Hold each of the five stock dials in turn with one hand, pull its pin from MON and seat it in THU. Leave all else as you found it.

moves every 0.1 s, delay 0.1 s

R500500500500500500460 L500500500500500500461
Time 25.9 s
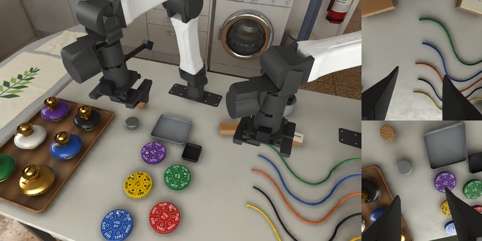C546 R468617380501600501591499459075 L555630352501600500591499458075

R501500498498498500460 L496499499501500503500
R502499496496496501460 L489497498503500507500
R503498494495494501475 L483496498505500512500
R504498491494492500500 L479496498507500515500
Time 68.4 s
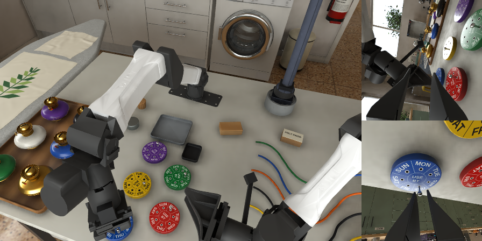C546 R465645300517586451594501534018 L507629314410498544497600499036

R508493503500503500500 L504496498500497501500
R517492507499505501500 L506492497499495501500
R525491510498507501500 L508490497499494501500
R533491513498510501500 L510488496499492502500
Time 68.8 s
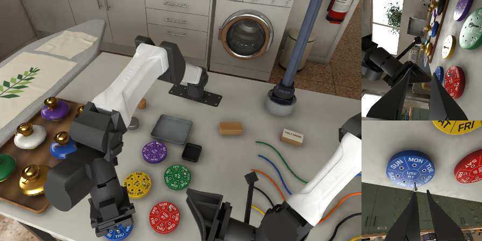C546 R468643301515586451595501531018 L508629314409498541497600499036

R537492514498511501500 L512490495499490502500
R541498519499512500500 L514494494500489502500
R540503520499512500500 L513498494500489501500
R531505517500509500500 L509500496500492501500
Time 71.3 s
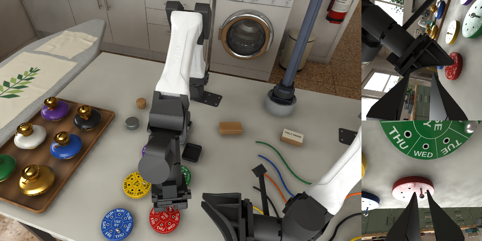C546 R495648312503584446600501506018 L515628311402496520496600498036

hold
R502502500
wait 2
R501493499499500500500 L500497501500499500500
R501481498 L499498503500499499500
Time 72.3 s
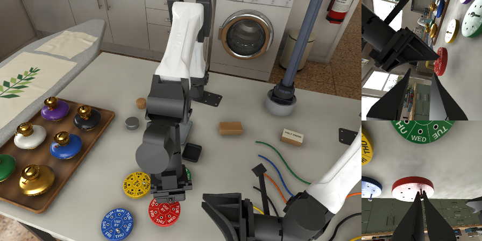C546 R496636313503585447600500506006 L515628311402497520497600498036

R519465512 L491499502
R515484510499500500500 L483500502
R510495506 L479501503
R507496503 L480504504
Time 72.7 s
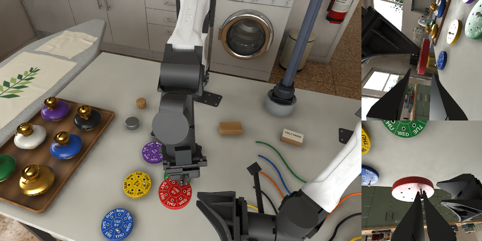C546 R503625317503585447600500506006 L511628312402497520496600498036

L485505503
L490504502
L495503501
hold
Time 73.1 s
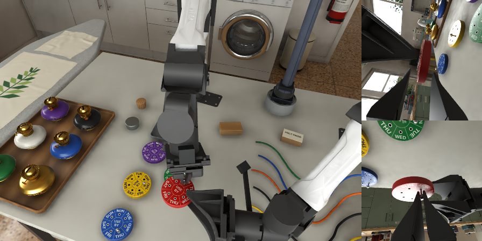C546 R504626318503585447600500506006 L506628313402497520497600498036

R501495500
hold
hold
hold
L498503500500500499464
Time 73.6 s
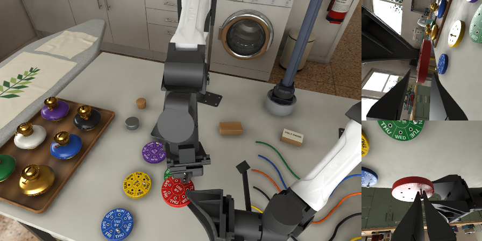C546 R504625318503585447600500506006 L506628313402497520497600498036

hold
hold
hold
L499503500500500500500
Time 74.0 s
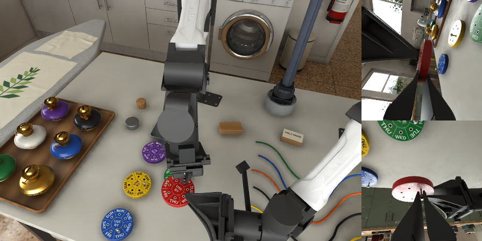C546 R504625318503585447600500506006 L506628313402497520497600498011

hold
L499503502
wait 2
R500483495496500500500 L500509501501500497500
R500471491493501499500 L501512502503500494500
R503469490492500499500 L501515501503500493500
R504474490492499498500 L501519501503499493500
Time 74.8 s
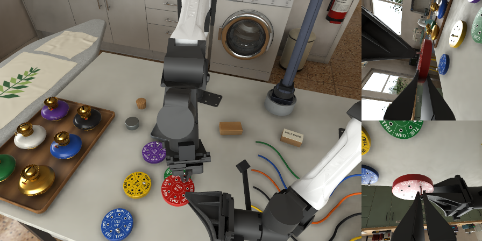C546 R504622318503584447600499505006 L506627313402498520498600498011

R501484492495499499500 L500516503502500496500
R501495497498500500500 L500507501501500500500
R499504503502501500500 L498494501499500504500
R499509506504500499500 L498483500497500507500
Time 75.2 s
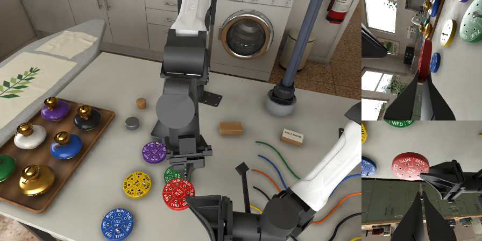C546 R504618316504582443600499506006 L506632313402502519502600501011

R500507505504500499500 L498483500
R500505503 L499489500498500504500
hold
L499492502
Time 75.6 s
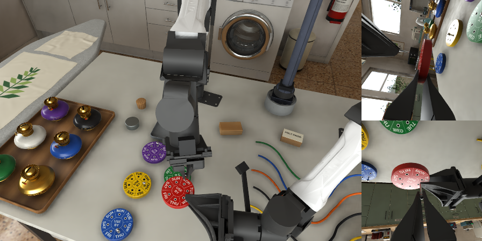C546 R504620318505584446600498506006 L506629313402498519498600499011

R499503500
R494505494502500499500
R489506486503500498500
R487505481
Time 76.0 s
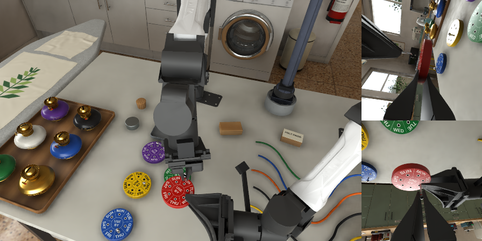C546 R503621316506585447600497506006 L506629313402498519497600499011

R489503482
R492503487
R494504490
R496505493500500500500
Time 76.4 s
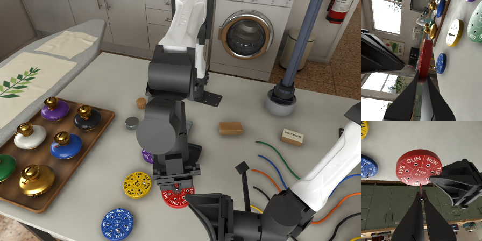C546 R499622310506585448600496506006 L506629313402498519497600499011

R498504496
R499503498
hold
hold
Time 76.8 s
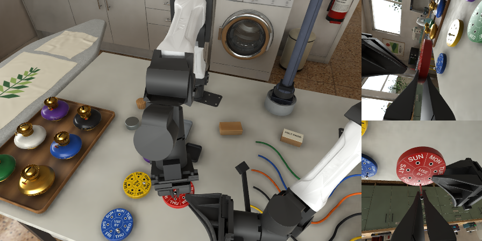C546 R498623309506585448600496505006 L506629313402498519497600499011

hold
R499500500499499501500
R498500501
R497502502500500501500
R499502501
R498502501
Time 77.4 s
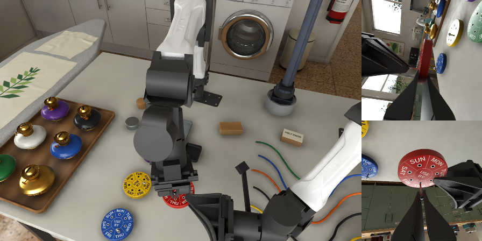C546 R498624309506585448600497506006 L506629313402498519497600499011

R500503501500500500500
R499503502
R500502502501500501500
hold
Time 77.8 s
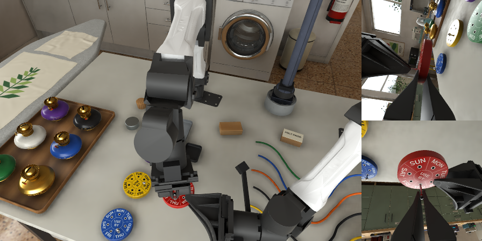C546 R498625309506585448600497506006 L506629313402498519497600499011

hold
R499511507504500501500 L499480501497500506500
R501521511507500501500 L500467500494500510500
R502529517511500500500 L501451499491500515500
R502534523514500499500 L502436502489500520500
R501533523514501499500 L502433501489500520500
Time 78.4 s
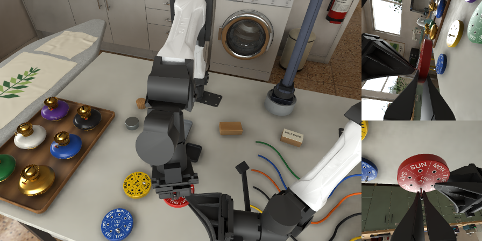C546 R499627309505586449600498507006 L506628313402497519496600498011

R501532522514501500500 L502436502
R501524516510500500500 L501451501491500515500
R499514510506500500500 L500468497495500509500
R500505504502500501500 L499488500498500504500
R499497500498500502500 L498504502501500499500
R496496499 L499507499502499498500
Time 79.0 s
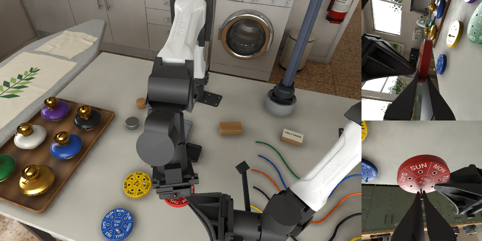C546 R498627309505585448600498506006 L506629313402498520497600499011

R499495499498500501500 L500507499
R499494499
hold
L500506499501500498525
R500495499 L500506500
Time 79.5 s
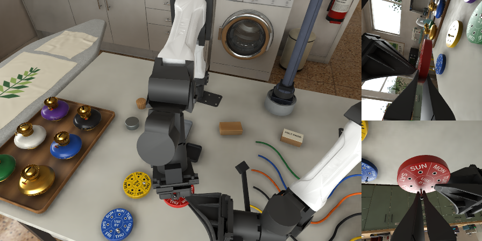C546 R498627309505585448600498506006 L506629313402498519498600499011

R500496500498500500500 L501506503501500499500
L511500498500500501500
R500496498 L521494496499500502500
R494499492498500502500 L522491496
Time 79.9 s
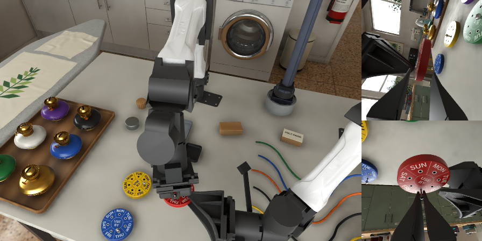C546 R498627310505585448600498506006 L508630313402498520498600499036

R488503485497500504500 L518490496
R483516480 L512492497
R481529481 L507493499499500502500
R485541488500500500500 L503495499
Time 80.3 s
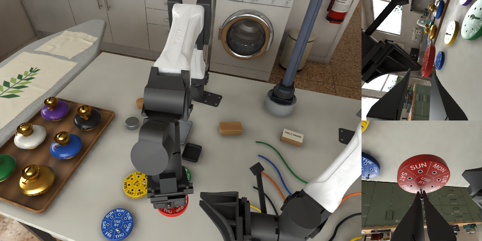C546 R494632305502584446600501506006 L514628312402497520497600499036

R490544494
R496534499
R499519500
R500511501500500500500 L502497500
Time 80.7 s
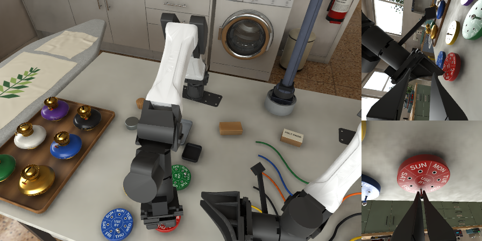C546 R490647303502585447600501507006 L515628311402497520496600499036

R499510502502500499500
R499508502
hold
hold
R500508502502500500512
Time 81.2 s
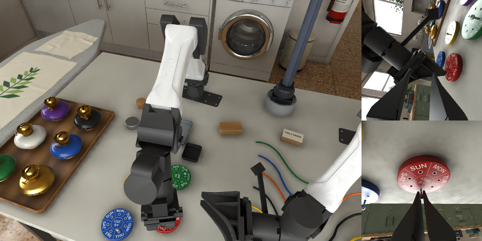C546 R490648303503585447600501506006 L515628312402497520496600499036

hold
hold
R499506502
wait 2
R500496500500500500500 L500500500500500500500
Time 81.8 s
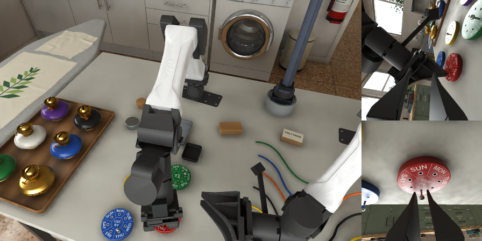C546 R490648303503585447600501506018 L515628312402497520496600499036

R500487499499500500500 L499503500
R498482499 L500503498500499500500
R500481500 L500502500
R505483507 L502498509500495500500
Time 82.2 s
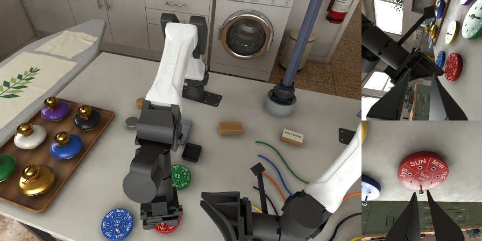C546 R490645303503585447600501506018 L514628312402497519496600498036

R507488518 L505495521500491500500
R512492531 L506492533500487500500
R516495538 L505491537500484501500
R518497541 L506492538499482502500
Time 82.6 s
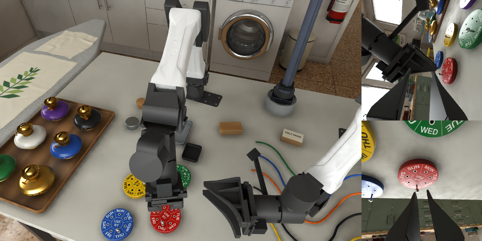C546 R494641311503584447600501506018 L516628321400498506498600499036

R518498540499501500500 L508493538499482502500
R517502539 L509496538500482502500
R517505538 L509498536500482501500
R513505529 L508500528500486501500
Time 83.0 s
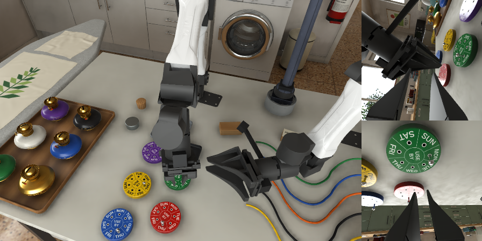C546 R501641327502584446600501506018 L519627336402496482497600498036

R508503518 L506499518500491501500
R504501509499500500500 L504498512500495501500
R504501507 L503498508499497501500
R504500505 L503498505499498501500
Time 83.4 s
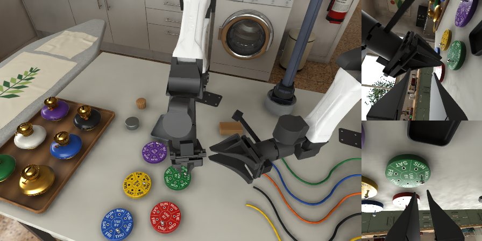C546 R504642334502584446600501506018 L521628343405497470497600498036

R503500504 L502497504500498501500
R502500502
hold
hold
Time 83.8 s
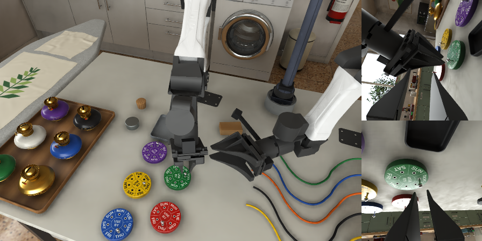C546 R505643335502584446600501506018 L521628344405497468497600498036

hold
R501505500500500500500
R501510501
R500512501501500499500
R500512501
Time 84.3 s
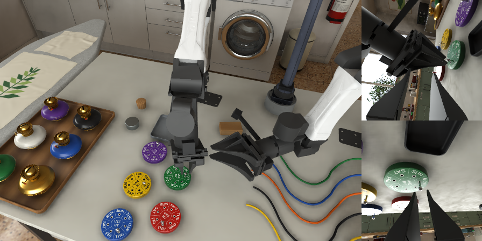C546 R505645336503584446600501506018 L521628344405497468497600498036

R501510500
R500508501
hold
hold
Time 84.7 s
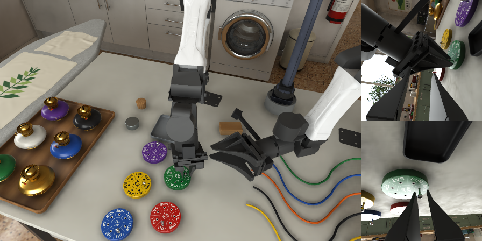C546 R505648336503584447600500506018 L521628344405497468497600498036

R500502500
hold
R499502500500500500482
R499500499
R499500499
hold
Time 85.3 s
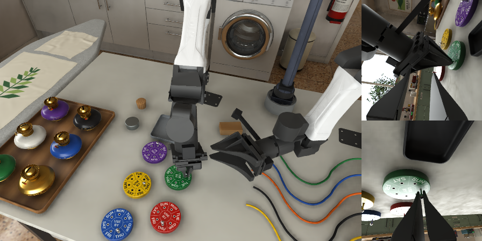C546 R505648335503584447600500506006 L521628344405497468497600498036

R499499499
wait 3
R499491496499507500500 L496495502501500501500
R499481494499515500500 L491492503502500502500
R499465493498519499500 L492492502
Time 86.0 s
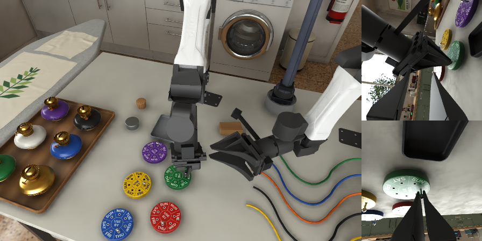C546 R505646335500585447600500500006 L520627345405497468497600499036

R503452492498519499500
R510449490498519499500
R516456490499518500500
R517472492500516500500
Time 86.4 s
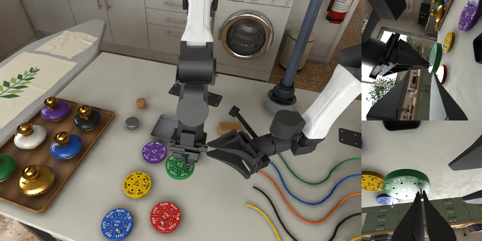C546 R507630332487585448596498473006 L519626345405496468495600500036

R513487494500514500500
R509496496500511499500
R507497497499508500500
R504496497499504500500
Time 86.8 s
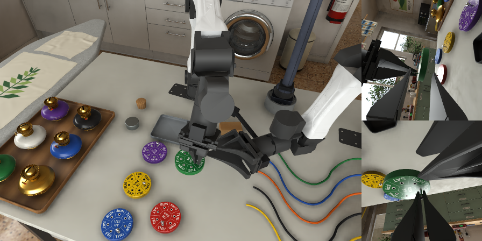C546 R512626331479585452590498457006 L519626345405496468495600500036

hold
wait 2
L499498500
L497499499501501500500
L491501497501501499500
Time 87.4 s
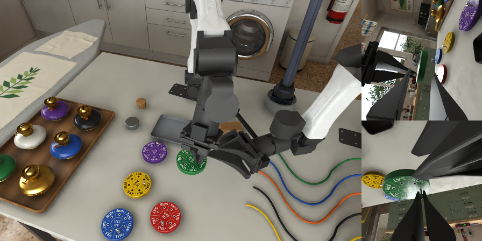C546 R513625331478585452589498455006 L519626345405496468495600500036

L484503495
L480505491
L480506490
L486504493
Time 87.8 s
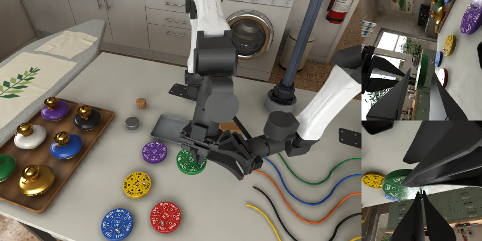C546 R513625330478585452589498455006 L514626343405496469495600500036

L492503496
L496502498
hold
hold
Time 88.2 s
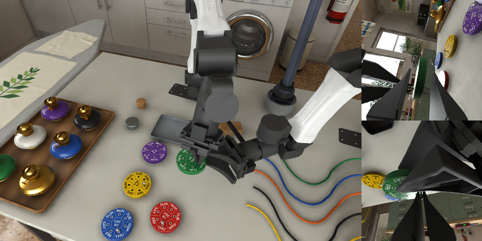C546 R513625330478585452589498455006 L510627342405496469496600500036

hold
L499503499500500499464
hold
hold
hold
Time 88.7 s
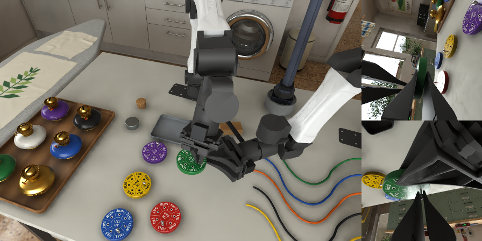C546 R513625330478585452589498455006 L510626342405496469496600500012

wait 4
R497481495495500500500 L500510498502500494500
R495466493491500499500 L501515498503500489500
R498462491490500499500 L502520500503500487500
R500467490490500499500 L502527501502500487500
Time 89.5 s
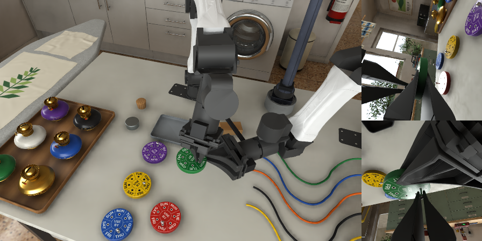C546 R512622330479585451589497455006 L510624342405497469497600501011

R500480491492500500500 L503533499502500490500
R499493495495500500500 L502528498501500494500
R499506501500501500500 L500507500499500503500
R500512506503500500500 L497484500498500510500
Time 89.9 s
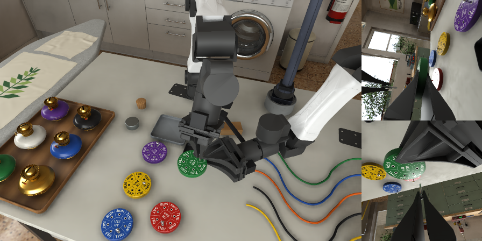C546 R512618329479582447590494456006 L510631342405505469505600502011

R499510505 L497478499498500511500
R501505502
hold
hold
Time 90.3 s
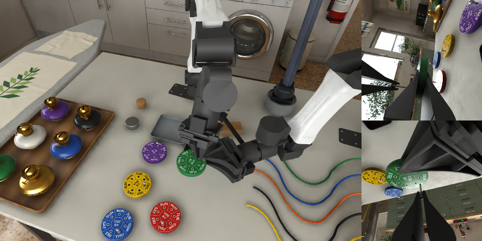C546 R513621331480584449590495456006 L510628342405497469497600501011

R492500503500500499500
R485499506
R481500507500500499500
R481502506
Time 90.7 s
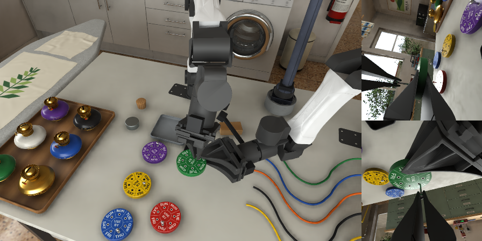C546 R510621332480584449589494456006 L510628342405497469497600501011

R484503504 L499494500
R488502503
R493501502
R496501501
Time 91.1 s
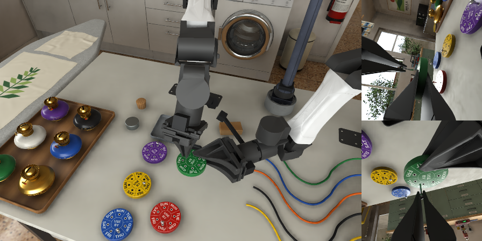C546 R504622334480584450589494456006 L510628342405497469497600501011

hold
hold
hold
R498502500501500501500
R497505500501500502500
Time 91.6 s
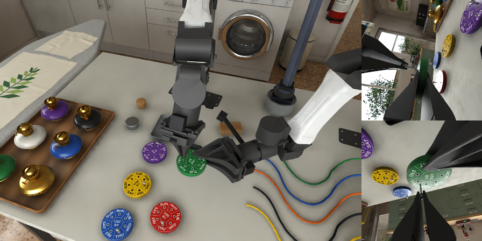C546 R503623334480584450589494456006 L510628342405497469497600501011

R497506500
R498506500
R500507501501500500500
R500508502502500500500
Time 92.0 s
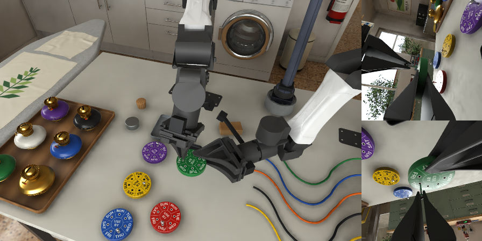C546 R502624334479584450590496456006 L510628342405497469497600501011

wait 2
R500505502
hold
R500506503502500500500 L499491500
R501512505504500499500 L499479499499500508500
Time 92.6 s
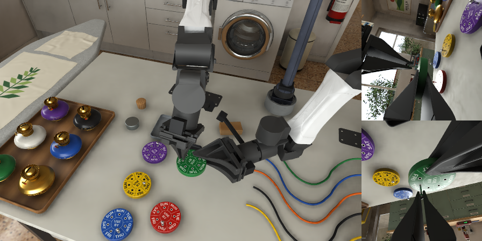C546 R502625334479584450589496455006 L510628342405497469497600501011

R502518508505499498500 L499464499498500514500
R502522512507499498500 L499446500498500520500
R503525516510500498500 L500430501497500525500
R504523516510500498500 L501427500496500526500
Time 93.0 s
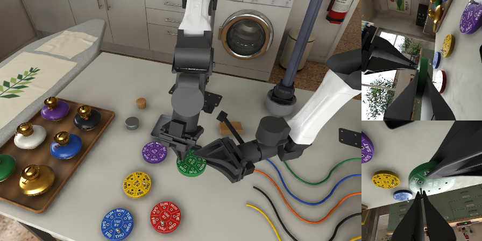C546 R502627334480585451590496456006 L510627342405496469496600501011

R503521514509500497500 L501429501496501525500
R502517510507500498500 L500445500497501519500
R502511506505499499500 L499463500499500513500
R499506502502500499500 L499483502500500506500
R500501498500500499500 L500500499500500500500
R500500497499500500500 L501504498500500498500
L500504501
R499500497
hold
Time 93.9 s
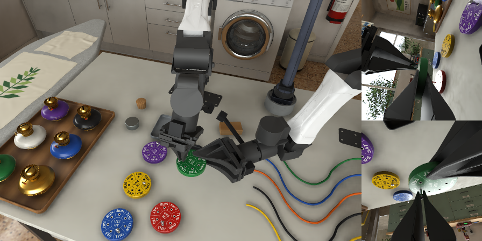C546 R502627334480585451590495456006 L510628342405498469497600501011

R500500497 L500503499500500499525
R499501498 L500503501
R499502499500500500500 L501502504
L511499504500500500500
